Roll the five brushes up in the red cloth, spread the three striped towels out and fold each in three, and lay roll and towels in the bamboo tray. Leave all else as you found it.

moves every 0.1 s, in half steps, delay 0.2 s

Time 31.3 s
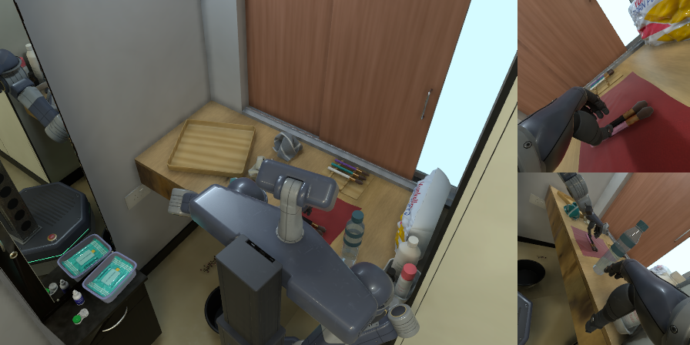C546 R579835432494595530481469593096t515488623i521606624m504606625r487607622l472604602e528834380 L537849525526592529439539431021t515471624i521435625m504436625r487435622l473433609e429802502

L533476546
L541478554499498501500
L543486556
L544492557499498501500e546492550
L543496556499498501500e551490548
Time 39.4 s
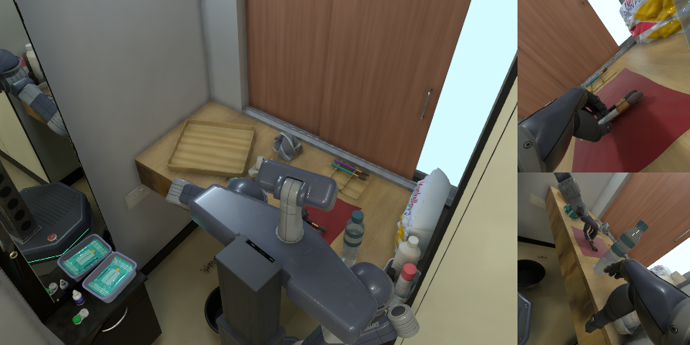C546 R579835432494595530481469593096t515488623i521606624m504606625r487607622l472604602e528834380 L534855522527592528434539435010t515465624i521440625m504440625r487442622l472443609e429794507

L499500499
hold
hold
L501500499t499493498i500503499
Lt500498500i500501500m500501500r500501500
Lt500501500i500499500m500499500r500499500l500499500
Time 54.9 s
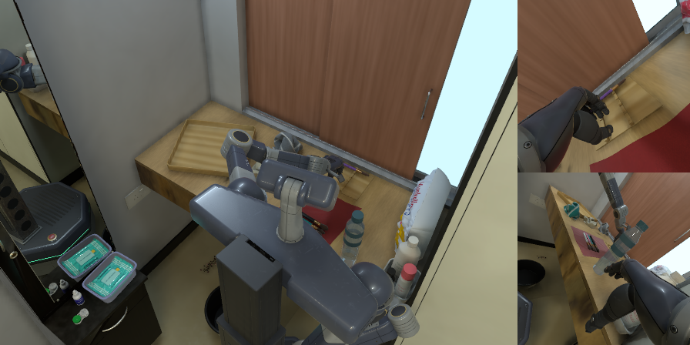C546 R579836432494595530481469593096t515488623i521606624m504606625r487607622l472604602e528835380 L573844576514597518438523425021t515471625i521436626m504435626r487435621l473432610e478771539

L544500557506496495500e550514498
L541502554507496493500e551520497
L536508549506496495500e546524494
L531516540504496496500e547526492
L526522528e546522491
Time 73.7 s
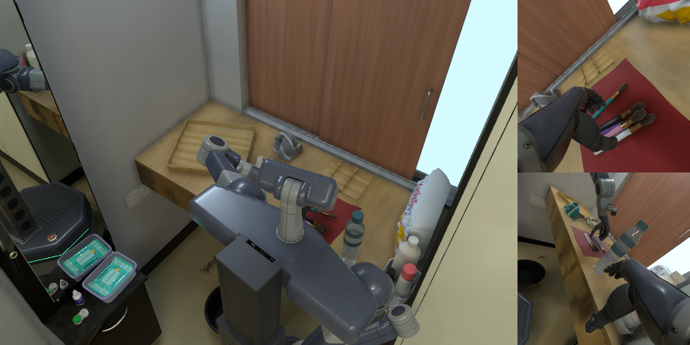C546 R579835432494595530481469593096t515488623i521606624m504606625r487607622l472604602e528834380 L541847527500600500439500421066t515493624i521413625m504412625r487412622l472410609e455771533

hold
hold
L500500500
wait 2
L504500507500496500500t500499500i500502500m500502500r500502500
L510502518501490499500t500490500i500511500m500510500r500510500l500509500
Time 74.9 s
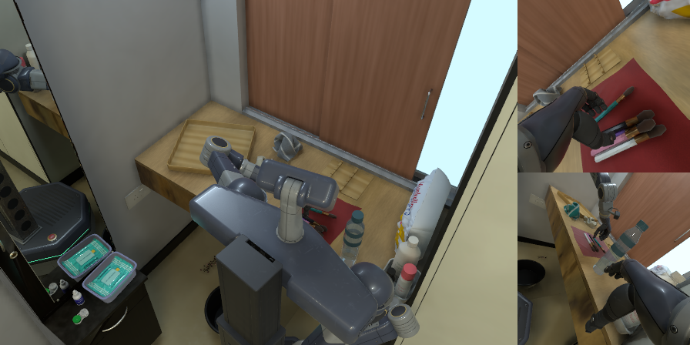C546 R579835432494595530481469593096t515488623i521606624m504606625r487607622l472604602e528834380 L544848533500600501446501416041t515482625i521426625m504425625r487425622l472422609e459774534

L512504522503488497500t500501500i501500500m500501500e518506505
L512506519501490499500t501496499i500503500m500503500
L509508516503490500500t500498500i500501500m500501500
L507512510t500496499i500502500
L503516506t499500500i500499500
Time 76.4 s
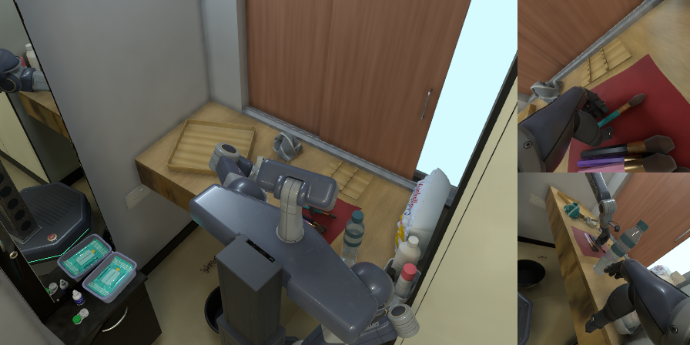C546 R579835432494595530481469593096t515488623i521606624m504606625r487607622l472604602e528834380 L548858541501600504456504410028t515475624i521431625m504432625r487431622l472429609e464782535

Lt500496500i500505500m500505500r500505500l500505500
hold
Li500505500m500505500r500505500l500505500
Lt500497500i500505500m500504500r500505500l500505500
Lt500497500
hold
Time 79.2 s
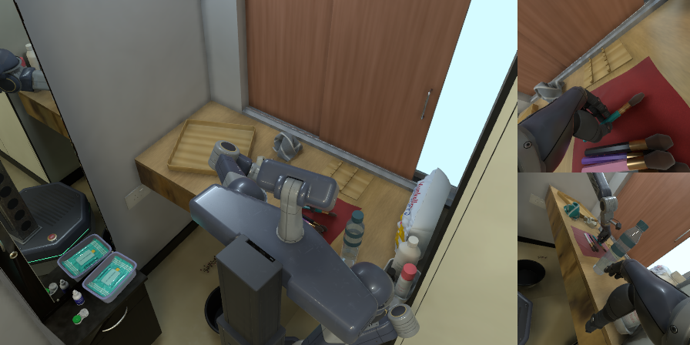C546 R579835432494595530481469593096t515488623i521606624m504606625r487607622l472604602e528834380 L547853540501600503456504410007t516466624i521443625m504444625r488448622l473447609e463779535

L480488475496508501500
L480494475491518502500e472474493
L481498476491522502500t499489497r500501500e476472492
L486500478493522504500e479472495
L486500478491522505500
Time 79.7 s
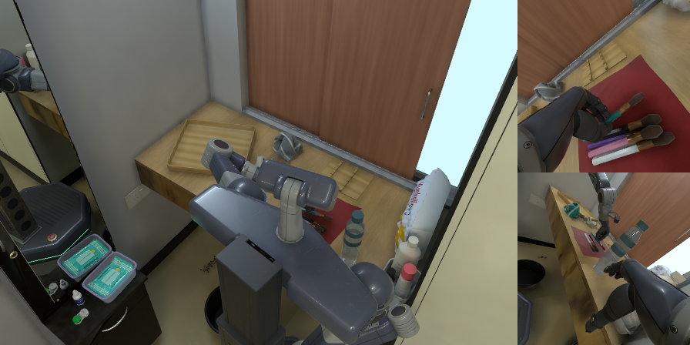C546 R579835432494595530481469593096t515488623i521606624m504606625r487607622l472604602e528834380 L542851533500600499447499415007t516466624i521443625m504444625r488448622l473447609e457774533

L487500482491520502500
L492500488
L497498494499504501500
hold
hold
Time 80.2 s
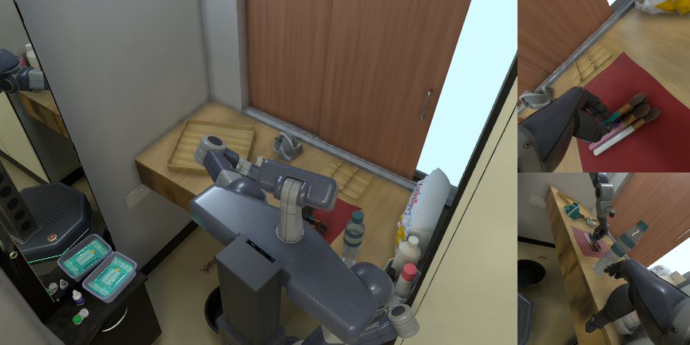C546 R579835432494595530481469593096t515488623i521606624m504606625r487607622l472604602e528834380 L540851530497600494436494423007t515466624i521443625m504444625r488447622l473447609e453770532

L499502499
L496506498500502500500
L496508498499504499500
L497506497499506499500
L497506497
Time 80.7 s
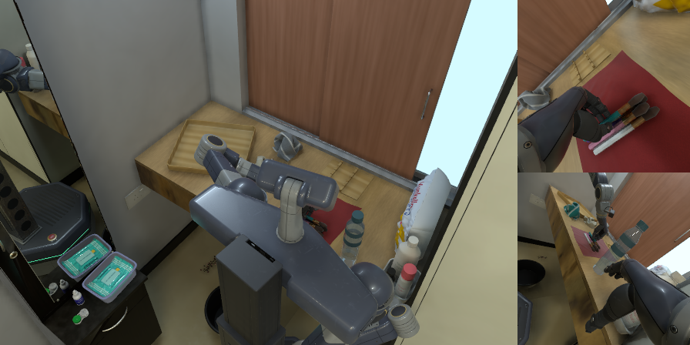C546 R579835432494595530481469593096t515488623i521606624m504606625r487607622l472604602e528834380 L539852530497600493435493425007t515466624i521443625m504444625r488447622l473447609e452770532

L497504497501504499500
L497502497
hold
hold
hold
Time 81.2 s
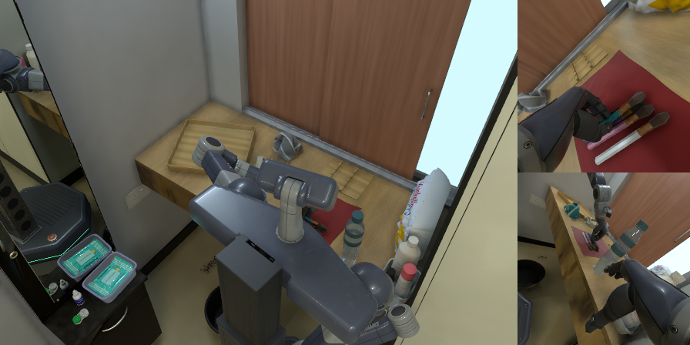C546 R579835432494595530481469593096t515488623i521606624m504606625r487607622l472604602e528834380 L539854530497600494432494427007t515466624i521443625m504444625r488447622l473447609e451770531

hold
Lt500495498i500503499m500502499
Lt501500500i500501500m500501500r500501500
Lt500501500i500498500m500498500r500498500l500498500
Lt500502500i500497500m500497500r500496500l500497500
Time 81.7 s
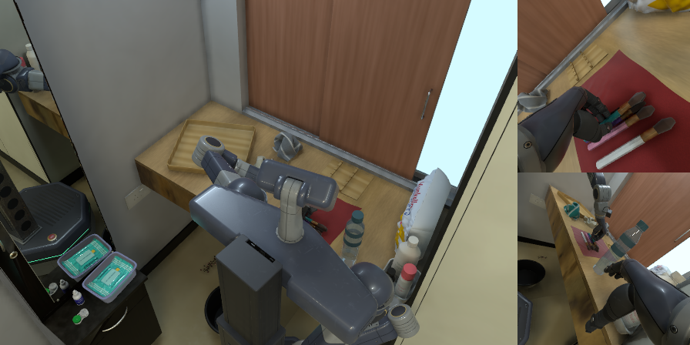C546 R579835432494595530481469593096t515488623i521606624m504606625r487607622l472604602e528834380 L539854530497600494432494427008t515467624i521443626m503444625r488448622l473447609e451770531

Lt500502500m500497500l500497500
Li500498500m500498500l500498500
Lt499500500i500498500m500497500r500493500l500493500
Ll500493500
Lt500502500i500496500m500495500r500492500l500492500
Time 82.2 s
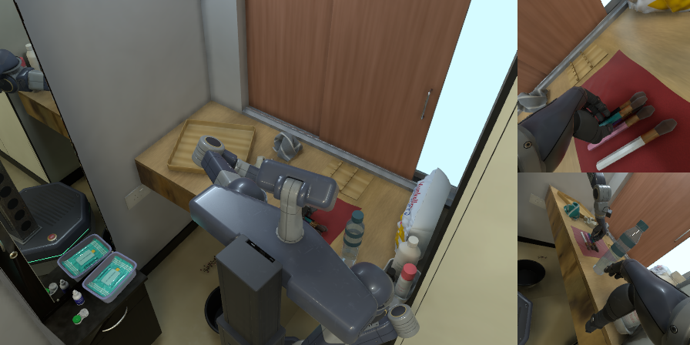C546 R579835432494595530481469593096t515488623i521606624m504606625r487607622l472604602e528834380 L539853530497600494432494427014t515469624i521440625m503441625r488443622l473442609e451770531

Lt500502500l500494500
hold
hold
Lt500503500i500497500m501497500r500497500l500497500
L501494499l500497500
L500486497t500508500i500493500m500492500r500493500l500492500
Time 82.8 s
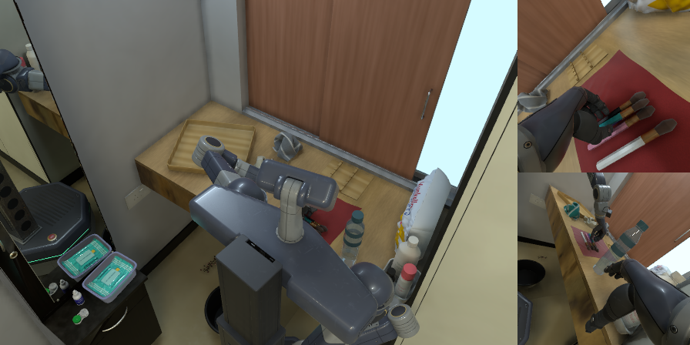C546 R579835432494595530481469593096t515488623i521606624m504606625r487607622l472604602e528834380 L539853530497600494432494427020t515471624i521436625m503436625r488435622l472433609e451770531

L500476497t500508500i500492500m500492500r500492500l500492500
L499468499t500507500e500466500
L499466499
L500468497
L500468497
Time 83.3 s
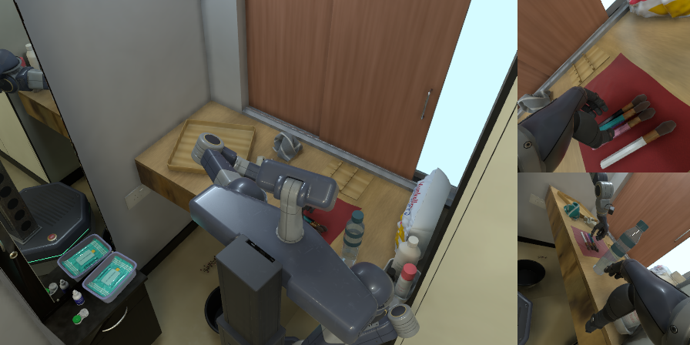C546 R579835432494595530481469593096t515488623i521606624m504606625r487607622l472604602e528834380 L539848530497600494432494427039t515480624i521426625m504426625r488425622l472424609e451764531

L500466497
L499466499
L499474499
hold
hold
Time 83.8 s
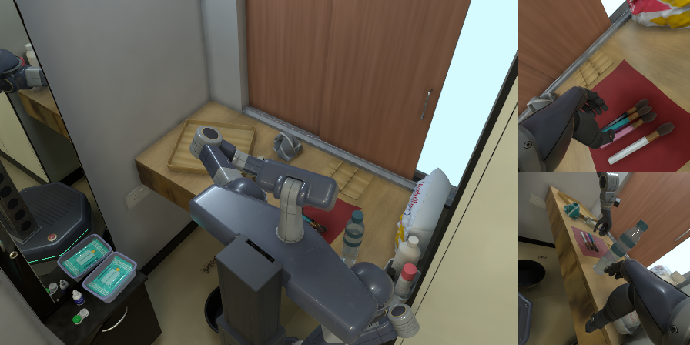C546 R579835432494595530481469593096t515488623i521606624m504606625r487607622l472604602e528834380 L539840530497600494432494427040t515481624i521426625m504426625r488425622l472423609e450758530

hold
L501498499
L503498497 B499501500
L506498497 B498502500
L509498498 B497503500
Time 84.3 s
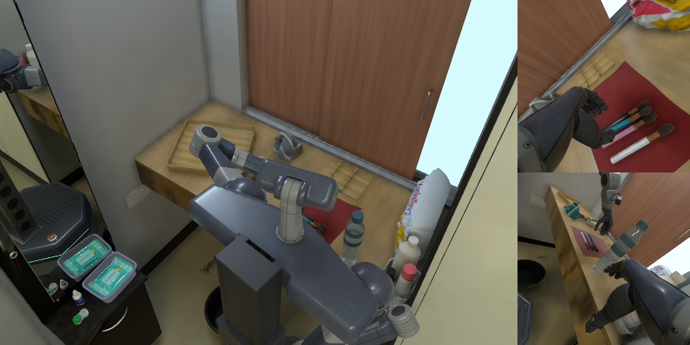C546 R579835432494595530481469593096t515488623i521606624m504606625r487607622l472604602e528834380 L539839530497600494432494427040t515481624i521426625m504426625r488425622l472423609e450757530

L510498499 B496504500
L513500499e518494508 B495505500
L514500498e521498508 B494505500
L517498498 B494506500
L520498498 B493507500
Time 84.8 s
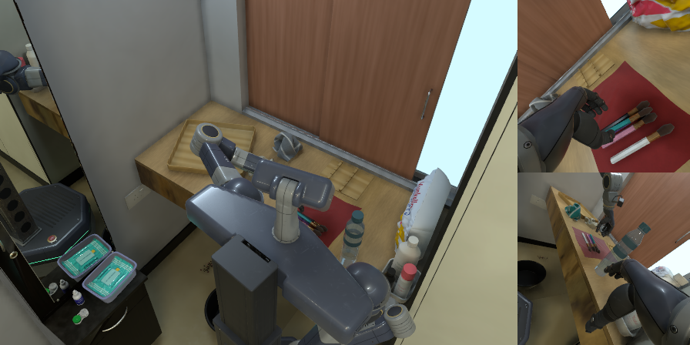C546 R576835432494595530481469593096t515488623i521606624m504606625r487607622l472604602e525834380 L539839530497600494432493427040t515481624i521426625m504426625r488425622l472423609e451757531

L523500501 B492508500
L524500500 B491509500
L526498498 B490510500
L527498500 B490510500
L528498499 B490510500
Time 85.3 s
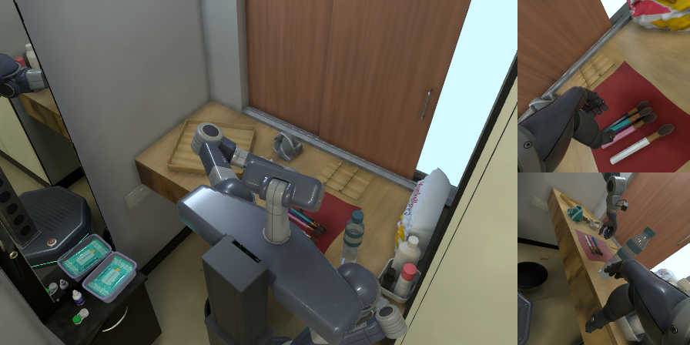C546 R569835432494595530481469593096t515488623i521606624m504606625r487607622l472604602e518835380 L539839530497600494432493427040t515481624i521426625m504426625r488425622l472423609e451759534

L531498499 B489511500
L531498499e535498509 B488511500
L530498500 B489511500
L531498499 B489511500
L534500499 B488512500
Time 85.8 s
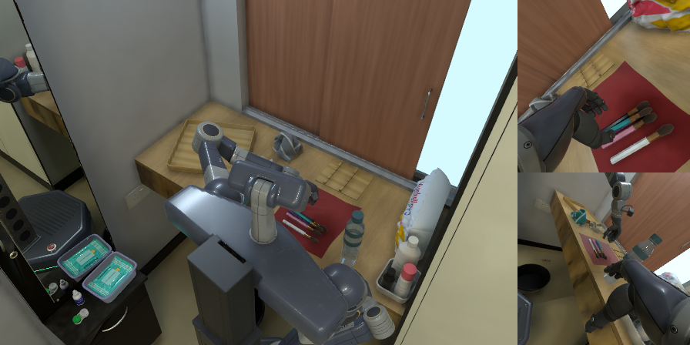C546 R561835431494595530481469593096t515488623i521606624m504606625r487607622l472604602e509834379 L539838530497600494432493427040t515481624i521426625m504426625r488425622l472423609e451759536

L533500500 B488512500
L530498497 B488511500
L531498499 B488511500
L531498499 B489511500
L528498499 B490511501
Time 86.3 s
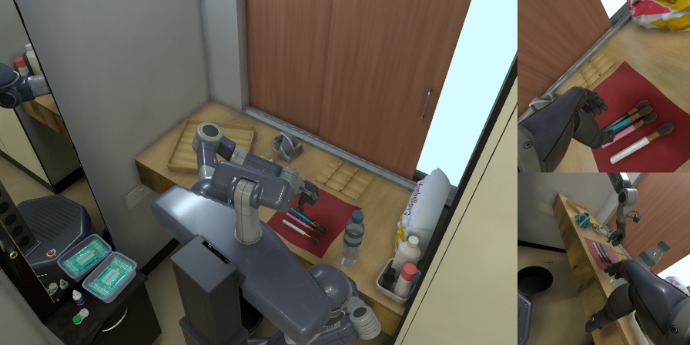C546 R551835431494595530481469593096t515488623i521606624m504606625r487607622l472604602e500834379 L539839529497600494432493427040t515481624i521426625m504426625r488425622l472423609e451762537

L528498501e528500501 B490510501
L527498500e530496500 B490510500
L526498498 B490509500
L523498498 B491509500
L521498500 B492508500
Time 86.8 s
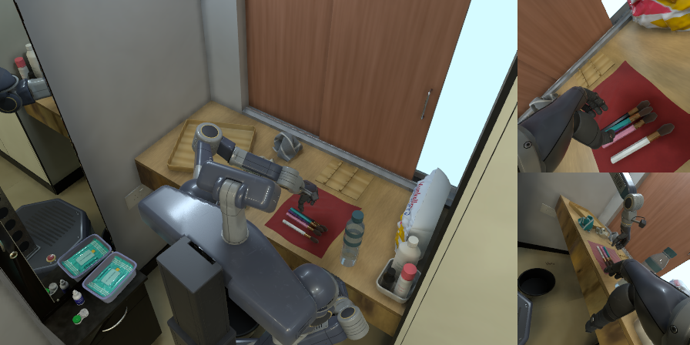C546 R544835431494595530481469593096t515488623i521606624m504606625r487607622l472604602e492834379 L539839530497600494432493427040t515481624i521426625m504426625r488425622l472423609e450762537

L521500500 B493507500
L518500499 B493506500
L516498497 B494506500
L511498498 B495505500
L510498499 B496504500
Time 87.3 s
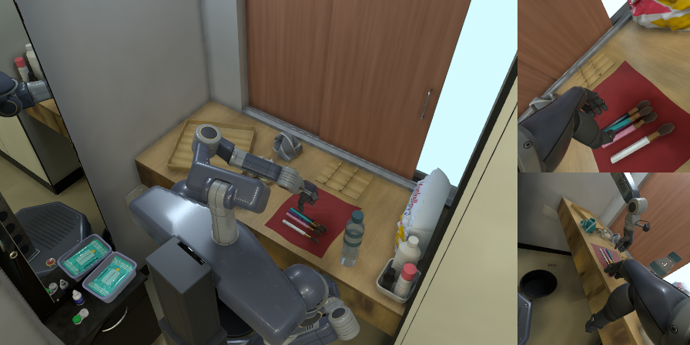C546 R538835431494595530481469593096t515488623i521606624m504606625r487607622l472604602e487834378 L538839530497600493432493427040t515481624i521426625m504426625r488425622l472423609e449763537

L507498499 B497503500
L504500499
L503500497
L509498495500502500500 B500500501
L513498491 B500500505
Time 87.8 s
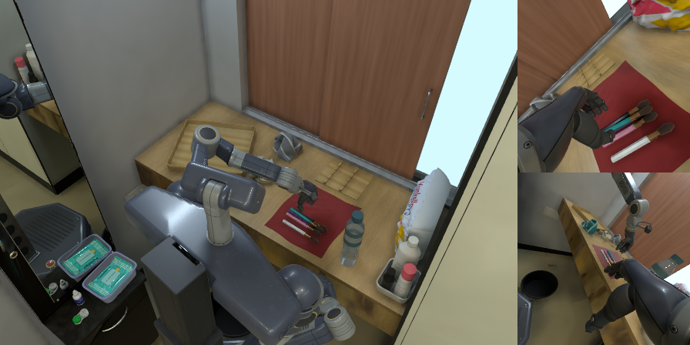C546 R536835431494595530481469593096t515488623i521606624m504606625r487607622l472604602e485834378 L538839530497600494432493427040t515481624i521426625m504426625r488425622l472423609e449764537

L516498488500504500500 B500500510
L521498484500506500500e526496496 B500500514
L526500481500508500500 B500500517
L529498479500508500500 B500500519
L531498477500508500500 B500500519
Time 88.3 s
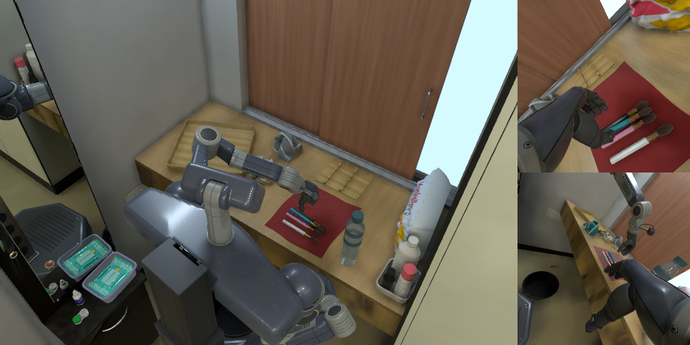C546 R535836433493595530478469592096t515488623i521606624m504606625r487607622l472604602e486834379 L539839529497600493432493427040t515481624i521426625m504426625r488425622l472423609e450763536

L529500479500506500500 B500500518
L525498480501506499500 B500500517
L519498485501506499500 B500500514
L515498489 B500500510
L507498493
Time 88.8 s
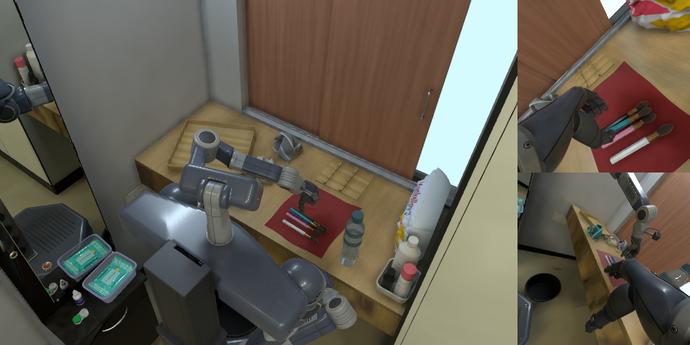C546 R534835438491595529471469591096t515488623i521606624m504606625r487607622l472604602e489835381 L539839530497600494432493427040t515481624i521426625m504426625r488425622l472423609e448765533

Le504494499
hold
hold
hold
L496500496501500499500
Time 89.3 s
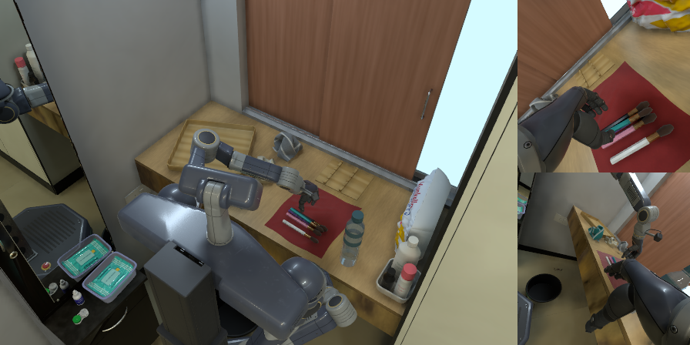C546 R534835439490595529470469590096t515488623i521606624m504606625r487607622l472604602e489835381 L539838529497600494432494427040t515481624i521426625m504426625r488425622l472423609e448765533

R506498497500502500500 L488502478509498495500t500509500i500491500m500491500r500492499l500493500
R512496495499504499500e518508502 L477506459515496489500t500517500i500483500m500483500r500483499l500484499
R516494494497504500500e525512501 L471506450518494487500t500524500i500476500m500476500r500480500l500479496
R517492495497504500500e529512506 L473506449519494485500t500519500i500481500m500481500r500484500l500484495
R520490495497506500500 L473508449519494485500t500512500r500490500l500491496
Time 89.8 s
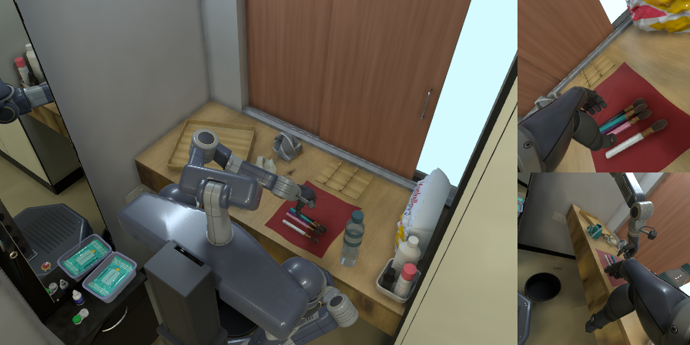C546 R536835438491595528472470591096t515488623i521606624m504606625r487607622l472604602e492837382 L535840523504600503434505425071t515496625i521409626m504410625r488410622l472408608e447766533

R524490494497506500500 L473508449518494487500r500494500e517524498
R526490493496506498500 L474508451518496487500e527522494
R526492493496508498500 L473508452520496487500
R526492493496508498500e536510510 L474510453520494487500
R526490493496506498500e541510498 L478514458518494487500
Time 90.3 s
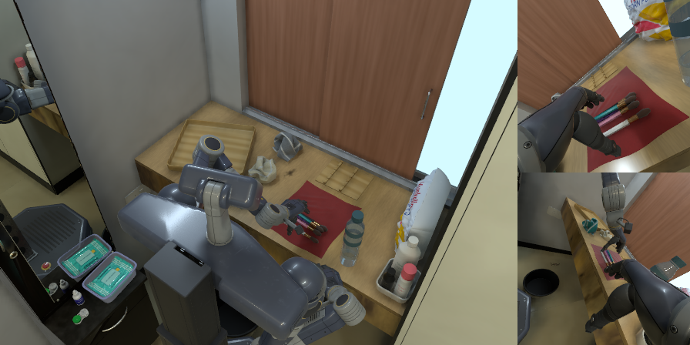C546 R543832437494596526478473594096t515488623i521606624m504606625r487607622l472604602e501840387 L528842510517596522440528425094t515508624i521399626m504399625r487399622l472399604e453773532

R524490494497506500500e539506492 L482520465516496488500
R523490495497506500500e534504490 L484526471516500488500
R523492495497506497500e533504492 L486530478516500488500
R520492495497506497500e531504493 L488532481516500488500
R520492495497506500500e530502492 L488536481518500490500
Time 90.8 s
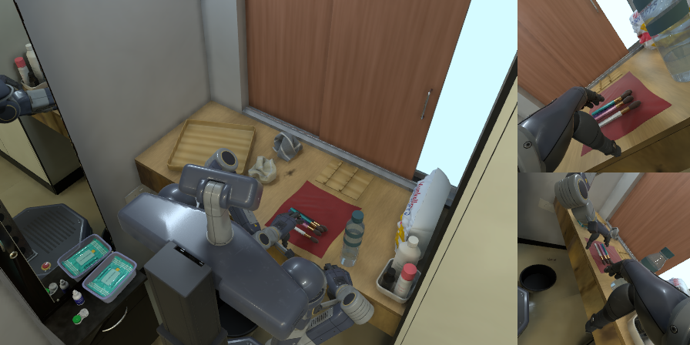C546 R550830435496597523483477596096t515488623i521606624m504606625r487607622l472604602e511842385 L524847502528588538447547429094t515508624i521399626m504399625r487399622l472399604e463784527

R520492495497506500500e530500489 L487538480518500490500
R517492495499506499500e528498477 L488538481518500487500e509564471
R514494495499504499500e524494464 L491536484518500487500e491570473
R510496496499504499500 L493534490515500489500e483560478
R504496499499502499500 L497530497e475544487
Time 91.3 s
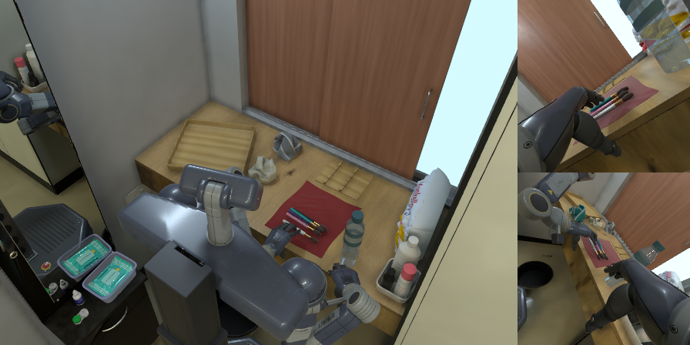C546 R555828434497598521488478597096t515488623i521606624m504606625r487607622l472604602e517842382 L522856498537578550453563438094t515508624i521399626m504399625r487399622l472399604e468796521

L501528504e469532496
L505526509e468526497
L505520509e475520496
hold
hold
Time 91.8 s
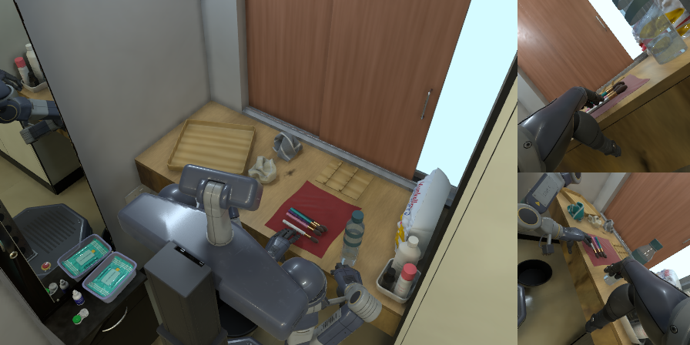C546 R556828434498598520489479597096t515488623i521606624m504606625r487607622l472604602e520841378 L523865499540574554455567441094t515508624i521399626m504399625r487399622l472399604e460809517

hold
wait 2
R496498501
hold
hold
L497500500
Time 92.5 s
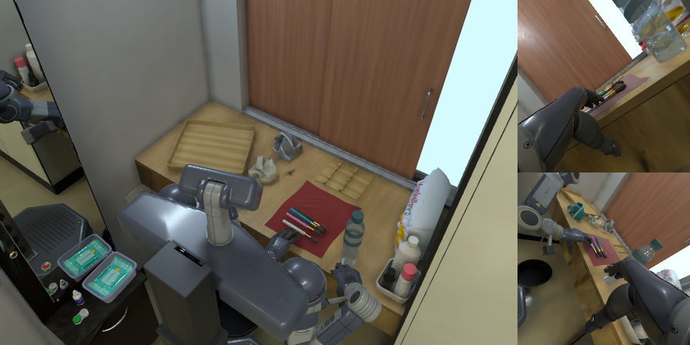C546 R556828434498598520489479597096t515488623i521606624m504606625r487607622l472604602e520841378 L523865499540574554455567441094t515508624i521399626m504399625r487399622l472399604e460809517

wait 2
L499502499
L499506499e486512496
L499508499e479518495
L497508500e482516495
L499508499499500499500e485514495
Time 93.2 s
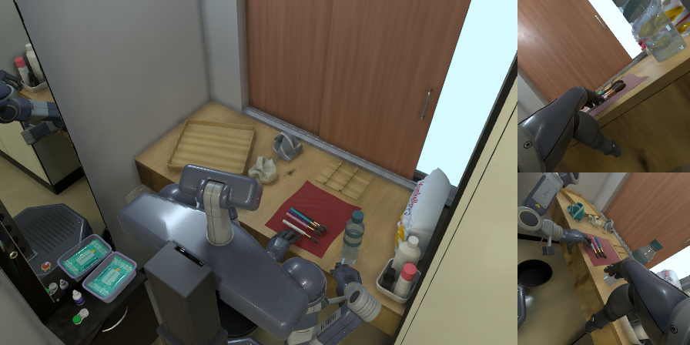C546 R556828434498598520489479597096t515488623i521606624m504606625r487607622l472604602e520841378 L523866499540574554455567441094t515508624i521399626m504399625r487399622l472399604e457812516

L499508499e485512495
Le490508498
hold
hold
hold
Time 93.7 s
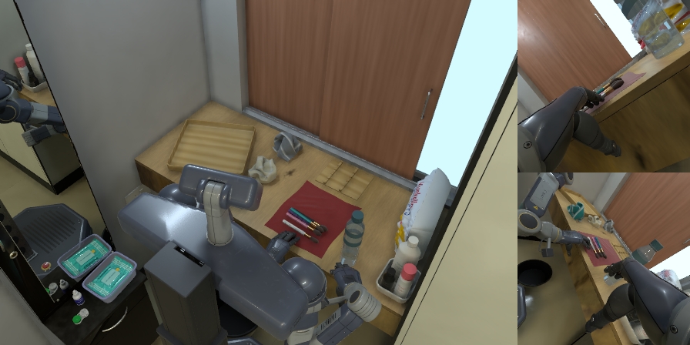C546 R556828434498598520489479597096t515488623i521606624m504606625r487607622l472604602e520841377 L522868499540574553456567440094t515508624i521398626m504398625r487399622l472399604e454814515

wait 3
L499502499
L499504499e487508495
Le486508496
hold
hold
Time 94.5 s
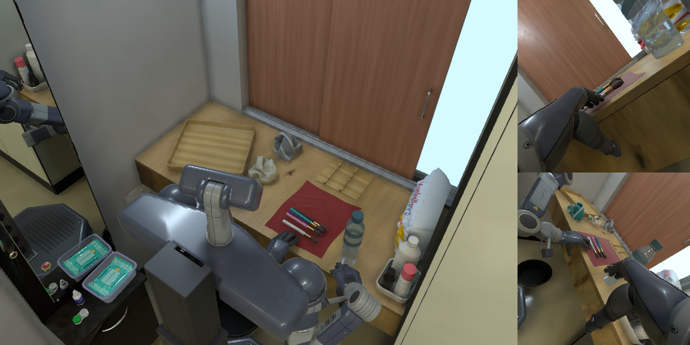C546 R556828434498598521489479597096t515488623i521606624m504606625r487607622l472604602e520841378 L522868499540574554456567440095t515508624i521398625m504398625r487399622l472399604e453815515

R499500499 Li499502500
Lm500502500
hold
L496500496i500502500e493506498
L492500491i500503500e486512494
